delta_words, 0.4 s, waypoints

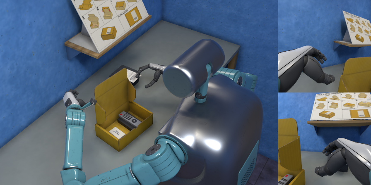R 12 1145 1413, -71 63 -32, -63 -36 69, 54, tips 16 12 124, 21 81 126, 4 81 125. L -247 1039 1161, 33 61 72, 78 26 -57, 57, tips 15 -10 125, 21 -83 126, 4 -82 125. Base. Camera 2138, 0 65 76, 100 1 0

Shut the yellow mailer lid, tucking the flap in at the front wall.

R right 5 down 20 away 26 tipaway 15 ccw 2 tipleft 6 close 28t500514500i500486500m500487500 L left 3 up 49 away 30 tipaway 5 cw 1 tipleft 10 close 5t500500500i500502500m500502500 B500500500
